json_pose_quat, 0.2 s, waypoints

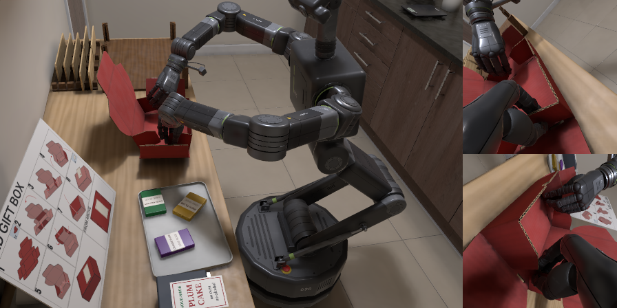R 586 -108 43, 56 -1 -83, 2 100 0, 0, tips 14 40 123, 22 52 126, 4 52 124, -13 51 121, -29 51 110. L 533 93 32, 8 0 -100, 3 100 0, 0, tips 13 -39 123, 22 -49 125, 4 -53 126, -12 -44 120, -27 -49 109. Base. Camera 559 1152 853, -16 -76 -63, -99 14 7
{"right": {"position": [0.586, -0.108, 0.043], "rotation": [0.291, 0.009, 0.957, -0.001], "gripper": 0.000, "thumb": [0.014, 0.040, 0.123], "index": [0.022, 0.052, 0.126], "middle": [0.004, 0.052, 0.124], "ring": [-0.013, 0.051, 0.121], "little": [-0.029, 0.051, 0.110]}, "left": {"position": [0.533, 0.093, 0.032], "rotation": [0.039, 0.013, 0.999, -0.001], "gripper": 0.000, "thumb": [0.013, -0.039, 0.123], "index": [0.022, -0.049, 0.125], "middle": [0.004, -0.053, 0.126], "ring": [-0.012, -0.044, 0.120], "little": [-0.027, -0.049, 0.109]}, "base": [0.000, 0.000, 0.000]}

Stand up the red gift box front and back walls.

{"right": {"position": [0.579, -0.109, 0.026], "rotation": [0.287, 0.013, 0.958, -0.004], "thumb": [0.022, 0.070, 0.108], "index": [0.019, 0.032, 0.116], "middle": [0.004, 0.045, 0.121], "ring": [-0.012, 0.045, 0.119], "little": [-0.026, 0.047, 0.108]}, "left": {"position": [0.537, 0.094, 0.017], "rotation": [0.044, 0.014, 0.999, 0.000], "thumb": [0.020, -0.070, 0.108], "index": [0.018, -0.029, 0.116], "middle": [0.005, -0.040, 0.118], "ring": [-0.012, -0.045, 0.121], "little": [-0.028, -0.049, 0.109]}}
